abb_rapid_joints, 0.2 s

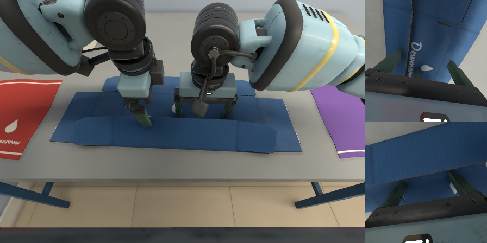R joints 121 22 -82 104 -94 97 -96, 484 -50 15, 1 0 -100, 4 100 0, 105. L joints 131 28 -86 110 87 -92 -10, 496 80 60, 16 -1 -99, 99 -3 16, 110. Torso joints 256. Base. Head 0 56. Camera 229 0 364, 56 0 -83, 0 -100 0
T_ROB_R: MoveAbsJ [121.2,21.8,-82.3,103.9,-93.9,96.6,-96.2], vmax, fine, tool0;
T_ROB_R: g_MoveTo 105.1;
T_ROB_L: MoveAbsJ [131.0,28.1,-86.3,110.3,87.4,-92.2,-9.6], vmax, fine, tool0;
T_ROB_L: g_MoveTo 110.0;
Set_torso [255.7];
Set_base [0.0,0.0,0.0];
Set_head [0.0,56.1];

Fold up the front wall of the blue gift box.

T_ROB_R: MoveAbsJ [120.4,21.9,-82.7,104.2,-94.1,96.0,-96.5], vmax, fine, tool0;
T_ROB_R: g_MoveTo 105.3;
T_ROB_L: MoveAbsJ [131.1,28.3,-86.4,111.4,86.5,-92.1,-8.7], vmax, fine, tool0;
T_ROB_L: g_MoveTo 109.6;
Set_base [-0.1,0.0,0.0];
